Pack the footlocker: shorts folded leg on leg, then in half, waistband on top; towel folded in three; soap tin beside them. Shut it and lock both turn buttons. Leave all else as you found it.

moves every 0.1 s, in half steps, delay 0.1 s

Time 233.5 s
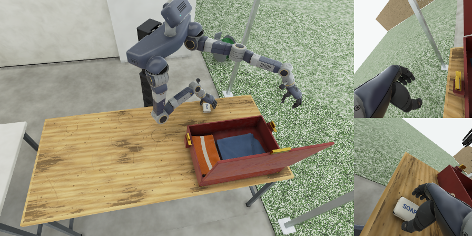C553 R565802514500600509600500498078t515501625i521593625m504593625r487593622l472595607e479776465 L684749472500600499417501556052t515486624i521420625m504419626r488420622l472417609e600700535

R497528500
R496526498
R497514500
hold
hold
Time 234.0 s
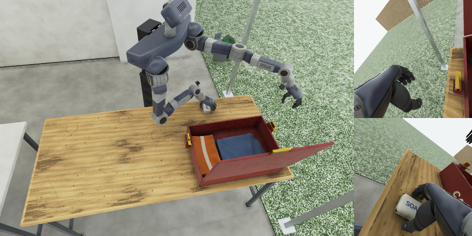C553 R565808513500600508600500498078t515501625i521593625m504593625r487593622l472595607e478775462 L684749472500600499417501556052t515486624i521420625m504419626r488420622l472417609e600700535

R496498501t500502500i500497500m500498500r500498500
R494498500t500504500i500495500m500495500r500496500l500498501
Ri500495500r500496500
R497500500t500504500i500495500m500495500r500495500l500497501
Rt500504500i500495500m500495500r500495500l500496501
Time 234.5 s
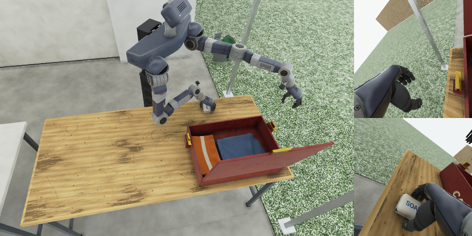C553 R565808513500600508600500498069t515504625i521588625m504589625r487589622l472593608e478775461 L684749472500600499417501556052t515486624i521420625m504419626r488420622l472417609e600700535

Rt500504500i500495500m500495500r500495500l500495501
Rt500504500i500495500m500495500r500495500l500493501
Rt500504500i500495500m500495500r500495500l500494500
Rt500504500i500495500m500495500r500495500l500495500
Rt500504500i500495500m500495500r500495500l500496500
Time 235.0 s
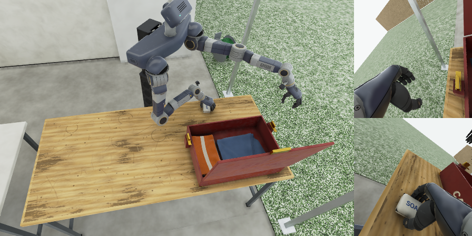C553 R565808514500600508600500498056t515510625i521580625m504581625r487581622l472583609e478775462 L684749472500600499417501556052t515486624i521420625m504419626r488420622l472417609e600700535

Rt500504500i500495500m500495500r500495500l500495500
Rt500501500i500499500m500499500r500494500l500494500
Rt500512499i500495499m500498499r500498500
Rt501523497i500491499m500496499r500498499
Rt501528495i500488498m500494498r501497499
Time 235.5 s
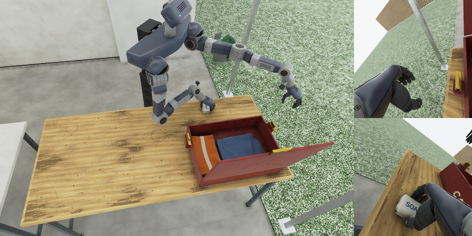C553 R565808514500600508600500498051t516511625i521577625m504578625r487577622l472576609e478775462 L684749472500600499417501556052t515486624i521420625m504419626r488420622l472417609e600700535

Rl501498500
Rt500527494i499485497m500491498
hold
Rt499527495l500498500
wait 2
R497494500
R497492500
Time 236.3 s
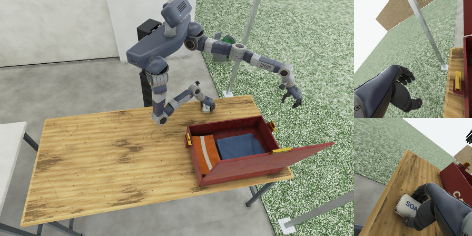C553 R565808514500600508600500498049t516513624i520577625m504577625r488577622l472576609e478775462 L684749472500600499417501556052t515486624i521420625m504419626r488420622l472417609e600700535

R497490500
R497488497
R497488497
R497486497
R499484498
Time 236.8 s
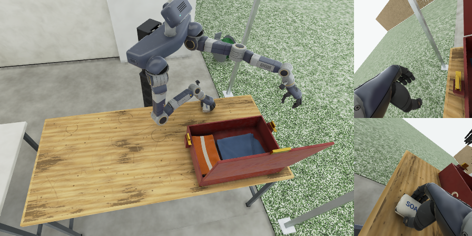C553 R565805513500600508600500498049t516512624i520577625m504577625r488577622l472576609e478775463 L684749472500600499417501556052t515486624i521420625m504419626r488420622l472417609e600700535

R497484500t498528495i501485498l501498500
hold
hold
hold
hold
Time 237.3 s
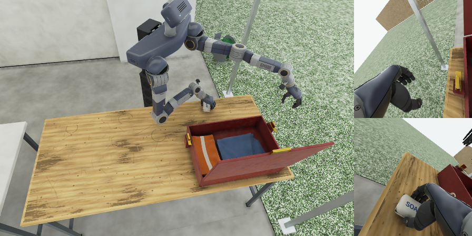C553 R565803513500600509600500498049t515512625i521576625m504577625r488577622l472576609e478775464 L684749472500600499417501556052t515486624i521420625m504419626r488420622l472417609e600700535

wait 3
R500474487501508502500
R503450476500514503500
R504442473500514503500
R508442472500516503500
R508448469500516503500
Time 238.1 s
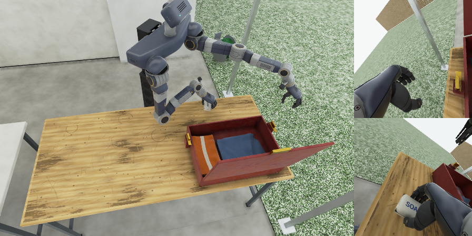C553 R566796510499600509600501491049t515512625i522576625m504577625r488577622l473576609e483775463 L683749472500600499417501556052t515486624i521420625m504419626r488420622l472417609e600700535

R509450467500516503500
R509452464501520504500
R509454461502526506500
R512456456502530506500
R514458452501530504500
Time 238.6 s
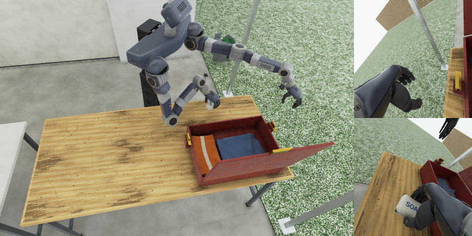C553 R569781499497599510596506471049t515512625i522576625m504577625r488577622l473576609e497771456 L684749472500600499417501556052t515486624i521420625m504419626r488420622l472417609e600700535

R514462449501530504500i499487498m500493499r499497500
R514466449502530506500e537480482
R515472446502530506500e530480480
R516478445501530504500e523484483
R515486443503530503500e515488487
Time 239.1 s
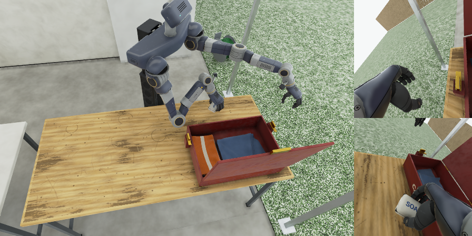C553 R573772487496599513585510448050t515512625i521577626m504577626r487577622l472576609e507766452 L684749472500600499417501556052t515486624i521420625m504419626r488420622l472417609e600700535

R516490442504530505500
R518492438504532505500
R517494436504532502500
R517494436504532502500
R517494439504532505500e513484481
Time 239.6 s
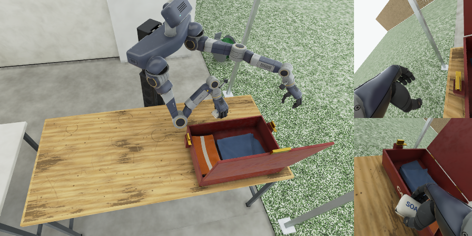C553 R578769469497598518563516424049t515512625i521577626m504577626r487577622l472576609e510763449 L684749472500600499417501556052t515486624i521420625m504419626r488420622l472417609e600700535

R516496442504532505500t499528494i500485497m501492498r501496499l499498500e515470459
R516500445503530503500e512464448
R513510447504526502500e502478465
R511522454504522502500e494496487
R511536460503522500500e490506498
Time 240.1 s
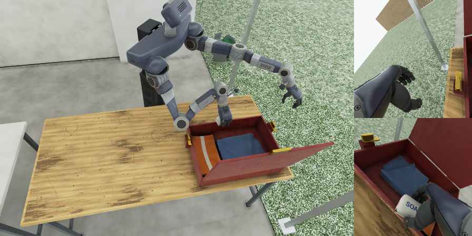C553 R583769454499597522541521411049t515512625i521576625m505577625r487577622l472576609e512757440 L684749471500600499417501556052t515486624i521420625m504419626r488420622l472417609e600700535

R509544467503520500500
R505530481
R500510494500504500500
hold
hold
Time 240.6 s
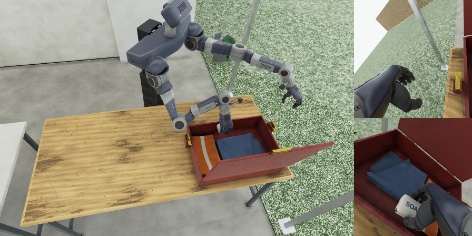C553 R585778446502597525526524406049t515512624i521576625m505577625r487577622l472576609e510758440 L684749471500600499417501556052t515486624i521420625m504419626r488420622l472417609e600700535

hold
Ri500486497r500497500l501497500
hold
R498496501
hold
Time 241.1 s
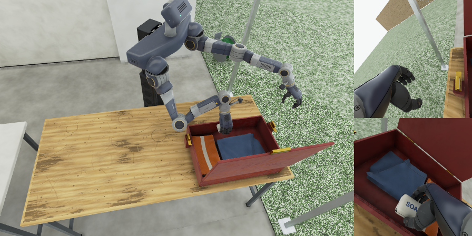C553 R585778446502597525526524406049t515512624i521576625m505577625r487577622l472576609e510759440 L684749471500600499417501556052t515486624i521420625m504419626r488420622l472417609e600700535

hold
hold
R497516503
R497536503
R497542503
R500538503499500498500
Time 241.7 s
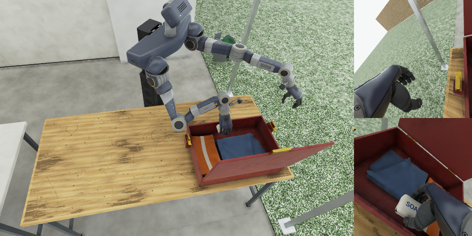C553 R585782446502597525526524406049t515512624i521577625m505577625r487577622l472576609e508760441 L684749471500600499417501556052t515486624i521420625m504419626r488420622l472417609e600700535

R500536503
R497536503497500500500
R497532503497500500500
R498530504496500498500
R500528503496500498500
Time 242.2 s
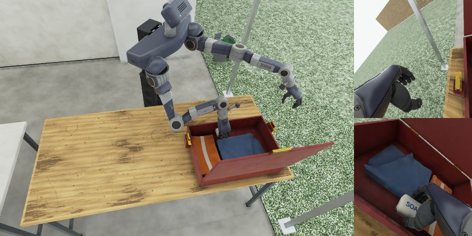C553 R585792447502597524526522406049t515512624i521577625m505577625r487577622l472576609e505764444 L684749471500600499417501556052t515486624i521420625m504419626r488420622l472417609e600700535

R498528504496500498500
R498524504496500498500e493502501
R497520503496500498500
R498516501496500498500t502529494i499484497m500491498r500496499l500498500
R497514503
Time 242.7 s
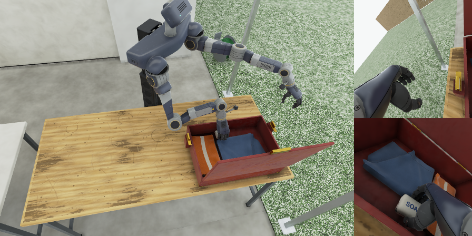C553 R586800447504598520527518405049t515512624i521577625m505577625r487577622l472576609e502765446 L684749471500600499417501556052t515486624i521420625m504419626r488420622l472417609e600700535

R498512501497500500500
R497512500497500500500
R497510503497500500500
R497508503
R498504501499500498500
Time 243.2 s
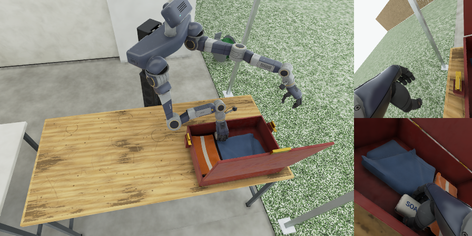C553 R585804448504598517526515405049t517512625i520577625m504576625r487576622l472575609e501766447 L684749471500600499417501556052t515486624i521420625m504419626r488420622l472417609e600700535

R497502500499500498500
R497502500499500498500
hold
hold
hold
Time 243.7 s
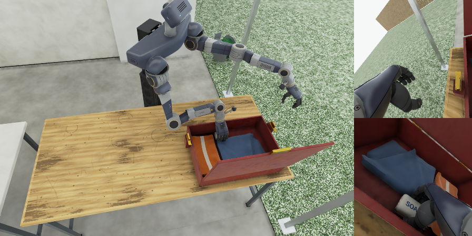C553 R585805448505599516527514405049t517512625i520576625m504576625r487576622l472575609e500767448 L684749472500600499417501556052t515486624i521420625m504419626r488420622l472417609e600700535

hold
Rt499523496i500489498m500495498r501499500l500501500
R499500498t498510499i501498500m500501500r500503500l501503500
Rt498501500i501504500m500505500r500506500l500508500
Rt498500500i500504500l500507500
Ri500504500m500503500r500504500l500506500
Rm500502500l500502500
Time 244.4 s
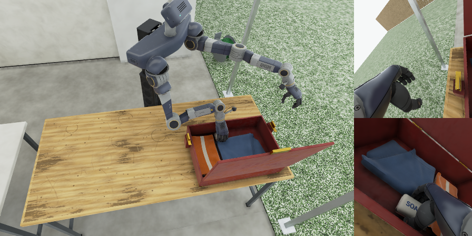C553 R585805448505599516527514405054t515511625i521581625m504581625r487581621l472582609e500767448 L684749472500600499417501556052t515486624i521420625m504419626r488420622l472417609e600700535

Rm500502500r500502500
Rt500502500i501500500
Ri500499500
hold
Rm499500500r501500500
R499496498
R499490498501500502500t500502499
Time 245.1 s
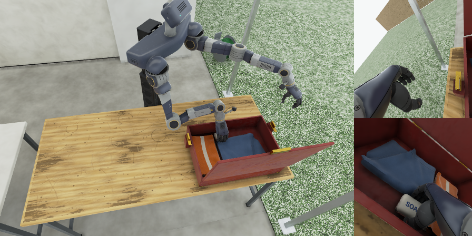C553 R585805448505599516527514405055t515512625i521581625m504582625r487583621l473583609e500767448 L684749472500600499417501556052t515486624i521420625m504419626r488420622l472417609e600700535

R499486498503500500500r500499500
R499484498503500500500
R499482498t500501500m501499500
R499480498t500499501
R499478498
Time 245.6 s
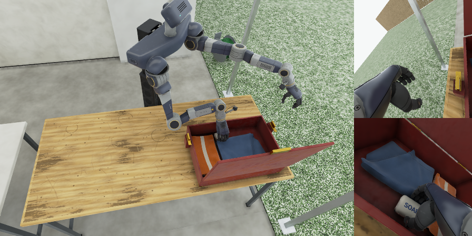C553 R586801447504598517526516405053t515514624i521581625m504582625r488582621l473584609e501766447 L684749471500600499417501556052t515486624i521420625m504419626r488420622l472417609e600700535

R499476498500500503500
R499472498
R500468497498498501500
R499464496496496501500
R500458494493496501500e519482482
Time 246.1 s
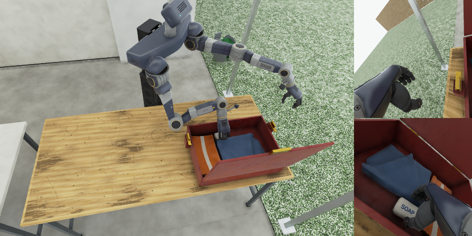C553 R586794446503599517527515405054t515512625i521581625m504581625r488582621l473584609e504764445 L684749471500600499417501556052t515486624i521420625m504419626r488420622l472417609e600700535

R502450493493496501500
R504442492493496501500
R504436492492496499500
R502436490492496499500
R500460494496496501500
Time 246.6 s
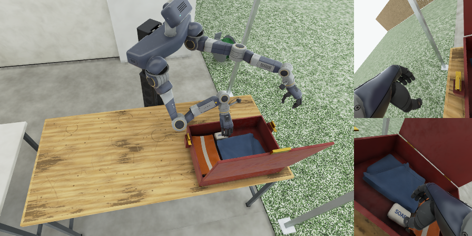C553 R587780444502599510530509405054t515512625i521581625m504581625r488582621l473584609e510759441 L684749471500600499417501556052t515486624i521420625m504419626r488420622l472417609e600700535

R499486498498498501500
hold
hold
hold
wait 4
R499466483499504493500
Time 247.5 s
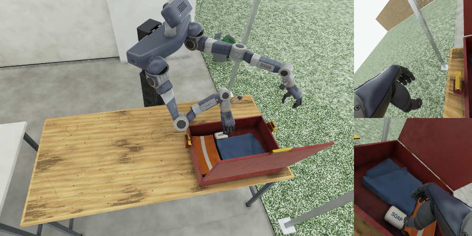C553 R587775443501600508532507405054t515512625i521581625m504581625r488582621l473584609e512757440 L684749471500600499417501556052t515486624i521420625m504419626r488420622l472417609e600700535

R500430466500508484500t500501500r499499500l500499500e506480476
R499418459500508482500t500505500i500497500m500499500e508474472
R498418457499508483500t500500499i500499500m499500500r500499500e509474474
R498420457499510483500t500507499i500496500m500498500e511472475
R500420456499510483500t500501500i500499500m500499500r500499500l500499500
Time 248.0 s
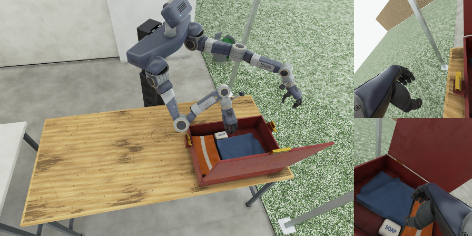C553 R588757433515599506526502403051t515515624i521580625m504581625r487581621l473583609e513752434 L684749471500600499417501556052t515486624i521420625m504419626r488420622l472417609e600700535

R500420456499508483500t500499500m500499500
R500422453499508483500m500499500r500499500l500499500
R498422452499508483500r500499500
R500422450499508483500t500501500r500499500l500499500
R502424449499510483500t500501500m500499500r500499500e508460475
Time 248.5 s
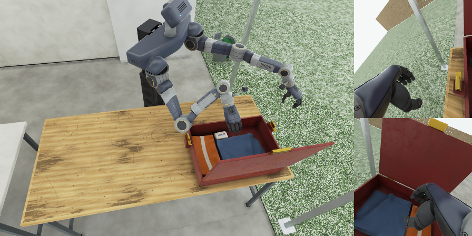C553 R589735420531595503518498402049t515515624i521578625m504579625r487580621l473581609e516744428 L684749471500600499417501556052t515486624i521420625m504419626r488420622l472417609e600700535

R500424448499510483500r500499500l500499500e507458474
R500424448499508483500t500505500i500497500m500499500r500499500
R499424446500508484500t500501500i500499500r500499500l500499500
R500424445499508483500t500505500i500497500m500498500r500499500
R501424442499508483500t500499500i500499500m500499500r500499500l500499500
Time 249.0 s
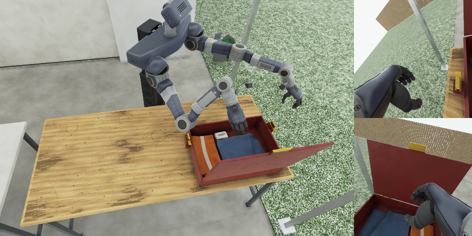C553 R590714405546589500509495401045t515518624i521577625m504578625r487579622l473580609e517733422 L684749471500600499417501556052t515486624i521420625m504419626r488420622l472417609e600700535

R502426441499510483500i501500500m500499500r500499500
R501426439499510483500i500501500m500499500r500499500l500499500e499456480
R501426439497508484500r500499500
R499430443497508484500
R499458464
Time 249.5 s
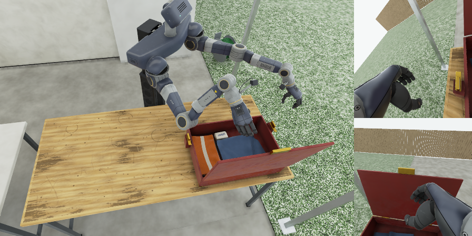C553 R591694387558581494500493400044t515517624i521577625m504576625r488577622l473579609e518721417 L684749471500600499417501556052t515486624i521420625m504419626r488420622l472417609e600700535

R499486490499502496500i500499500
hold
R498498504
R496494498
R492472478502500493500i500501500
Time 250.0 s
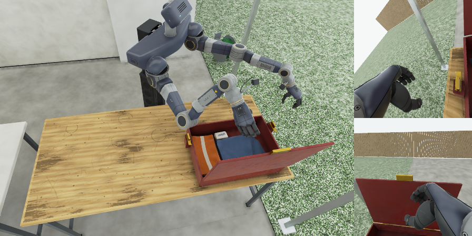C553 R591690384561579493498492400044t515517624i521576625m504576625r488577622l473579609e518718416 L684749471500600499417501556052t515486624i521420625m504419626r488420622l472417609e600700535

R491452455505500488500m500501500
R492450444506500485500
R498462442504500486500
R504476439502500490500
R509488440
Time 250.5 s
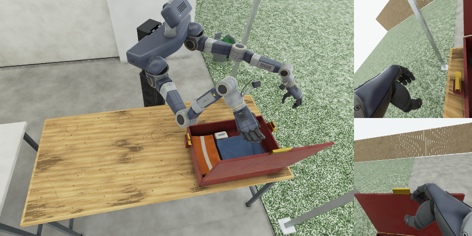C553 R591680371569572496498497400045t515517624i521577625m504577625r488577622l473579609e517712414 L684749471500600499417501556052t515486624i521420625m504419626r488420622l472417609e600700535

R512494437
R513494434
R510496431
R510496434
R506498461
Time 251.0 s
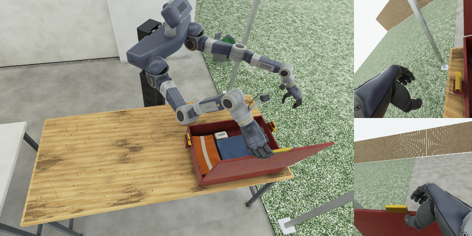C553 R594679352569572497498497400045t515517624i521577625m504577625r488577622l473579609e517703413 L684749471500600499417501556052t515486624i521420625m504419626r488420622l472417609e600700535

hold
hold
R498498504
hold
R501500504
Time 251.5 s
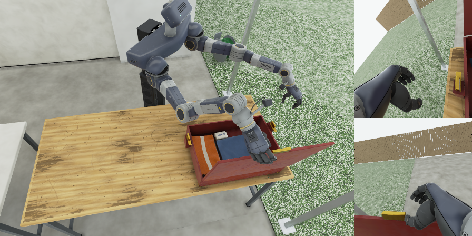C553 R595679348570572496498497400045t515517624i521577625m504577625r488577622l473579609e517700413 L684749471500600499417501556052t515486624i521420625m504419626r488420622l472417609e600700535

R509508511t500505500i500497500m500499500
R517516517t500501500i500498500m500498500r500499500l500499500
R521520519497500500500t501507500i500496500
R521522519t500500501i500499500m500498500r500498500l500498500e507518505
R521522516t500505500i500497500e507512505
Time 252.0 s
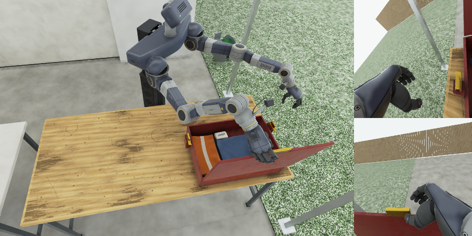C553 R598682351570572496498496400040t515520624i521574625m504575625r488576622l473578609e519703414 L684749471500600499417501556052t515486624i521420625m504419626r488420622l472417609e600700535

R522520513t500499500i500499500m500501500r500498500l500498500e505510506
R520522512i501500500m500499500e509510508
R519520510i500501500
R511512507m500498500
R501504504
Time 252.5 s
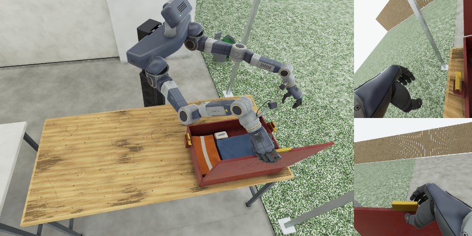C553 R605689353570572495498496400037t515521624i521573625m504574625r488574622l473576609e520706415 L684749471500600499417501556052t515486624i521420625m504419626r488420622l472417609e600700535

hold
hold
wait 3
R498496504
hold
hold
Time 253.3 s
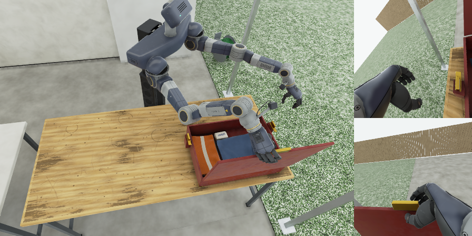C553 R605689353570572495498496400037t515521624i521573625m504573625r488574622l473576609e520707415 L684749471500600499417501556052t515486624i521420625m504419626r488420622l472417609e600700535

hold
Rt500505500i500495500m500495500r500495500l499495500
hold
Ri500495500m500495500r500495500l500495500
Rt500504500i500495500m500495500r500495500l500495500
Rt500504500i500495500m500495500r500495500l500495500
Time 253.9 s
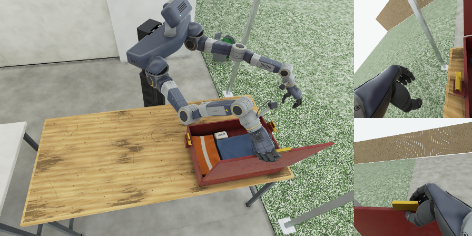C553 R605689354570572495498496400028t515525624i521568625m504568625r488569622l472571609e520706415 L684749471500600499417501556052t515486624i521420625m504419626r488420622l472417609e600700535

Rt500504500i500495500m500495500r500495500l500495500
Rt500504500i500495500m500495500r500495500l500495500
Rt500504500i500495500m500495500r500495500l500495500
Rt500504500i500494500m500495500r500495500l500495500
Rt500505500i500494500m500495500r500495500
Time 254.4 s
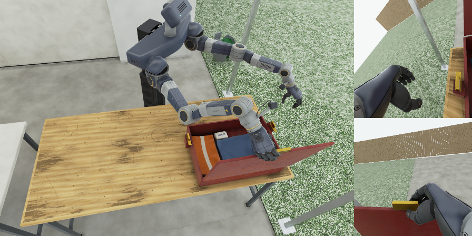C553 R605689354570572495498496400013t516532624i521560626m504560625r488560622l472563609e520706415 L684749471500600499417501556052t515486624i521420625m504419626r488420622l472417609e600700535

Rt499502500m500497500r500495500l501500500
Rt500511496i500494497m500498498r500498499l500498500
Rt502523491i499489495m500496497r500496498
Rt503531486i499485493m500493496r501495498
Rr501496498l501497499
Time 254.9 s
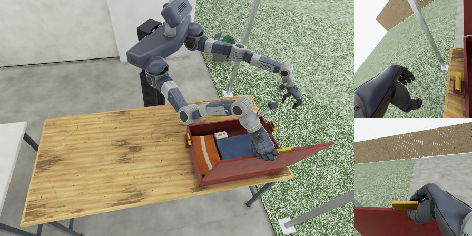C553 R605689354570572496498496400007t515535624i521557625m504557625r487558622l472561610e520706415 L684749471500600499417501556052t515486624i521420625m504419626r488420622l472417609e600700535

Ri499484493m501492497r501495498l501496499
hold
Rr500496498
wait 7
R494496515499502498500
R492494528496500498500
R489494540493500498500
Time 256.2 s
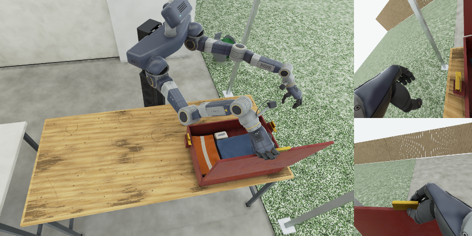C553 R605688355570571495499494400007t515535624i520557625m505557625r487558621l472561610e520708415 L684749471500600499417500556052t515486624i521420625m504419626r488420622l472417609e600700535

R487492547490498498500
R487494556489498499500
R486496561487498498500
R484498568487496498500
R483500569487496498500
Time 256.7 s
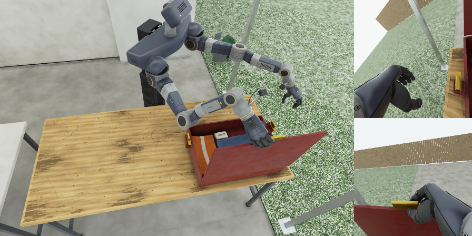C553 R602687367572569490501485401007t515535624i520556625m505557625r487558621l472561610e518717416 L684749471500600499417500556052t515486624i521420625m504419626r488420622l472417609e600700535

R484502571486496496500
R486506570485496497500
R484508568486494499500e490532506
R484510568486494499500e490530506
R484514568487496498500e491534511
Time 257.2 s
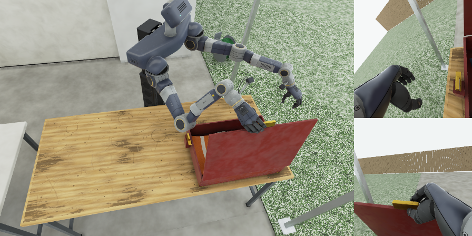C553 R599688387574565483506469405007t515535624i520556625m505557625r487558621l472559609e516728418 L684749471500600499417501556052t515486624i521420625m504419626r488420622l472417609e600700535

R484516568487496498500
R486518567486494499500
R484522565486494499500
R484524565486496499500
R486526564486496499500
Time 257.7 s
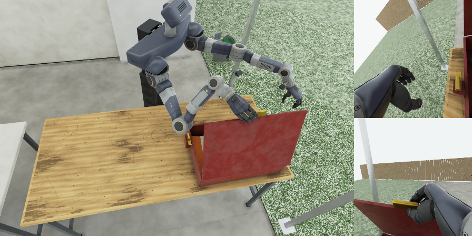C553 R595694406576561478509456411006t515535624i520556625m505556625r487557621l473558609e513738422 L684749471500600499417501556052t515486624i521420625m504419626r488420622l472417609e600700535

R486526558486496499500t504530487i500486494r501498500l499499500
R488526554486496499500e485528513
R489526549489496499500
R489522543490496501500
R493518535493496501500
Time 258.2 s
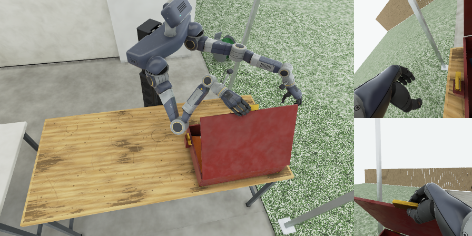C553 R592701420577557472512445418006t516534624i522555625m505556625r488557621l472558609e510747426 L684749471500600499417501556052t515486624i521420625m504419626r488420622l472417609e600700535

R493514526494498500500t504530486i498487495r500497499l501498500
R496508517496498501500
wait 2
R498498501
R498500504
R496506514499500498500
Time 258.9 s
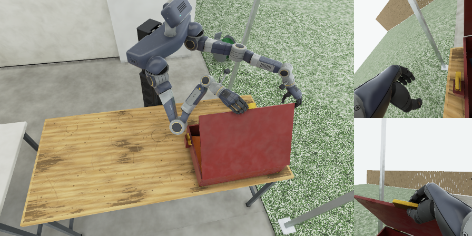C553 R592704425577557471513441420006t516534624i522555625m505556624r488556621l472557609e508750428 L684749471500600499417501556052t515486624i521420625m504419626r488420622l472417609e600700535

R494514524494498500500
R491522533492496499500
R489530540489496499500
R491534545487498500500e477526517
R489538546487498500500e477524517
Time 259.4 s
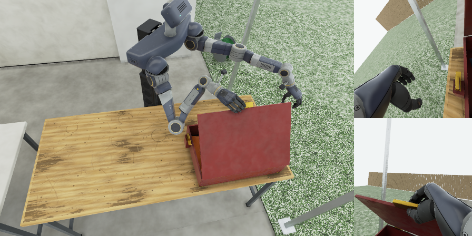C553 R590709431578554469515436425006t516534624i522555625m505556624r488556621l472556609e505755432 L684749471500600499417501556052t515486624i521420625m504419626r488420622l472417609e600700535

R489540546487496500500t505531486m500495498l500499500
R491542545487496500500
R491544545487496500500
R489546543486496502500l501498499e464524522
R491546542486496502500e464520520
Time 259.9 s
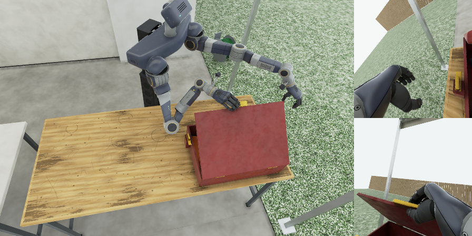C553 R588720443579550464517427434006t516534624i522555625m505556624r488556621l472556609e496763438 L684749471500600499417501556052t515486624i521420625m504419626r488420622l472417609e600700535

R491546539487496500500e464520520
R491550536488498502500r500499500l499500500e464516520
R493550535487498503500e468512514
R493548532488498502500e471508509
R493548529488496502500e479504502
